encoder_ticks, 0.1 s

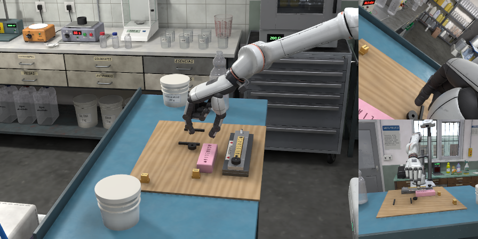R joints 9 2 113 11 27 -31, 654 -49 92, 10 0 -99, 99 2 10, 25, tips 21 34 177, 21 100 178, 9 62 105, -14 57 94, -30 55 84. Torso joints 436. Base. Camera 359 1329 795, 23 -87 -43, -97 -24 -4
2155,2071,3333,2168,2357,1699,25,21,34,177,21,100,178,9,62,105,-14,57,94,-30,55,84,436,0,0,2048

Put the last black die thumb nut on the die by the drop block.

2188,2137,3264,2253,2427,1507,25,21,34,177,21,99,178,9,62,106,-14,57,93,-30,55,84,436,0,0,2048
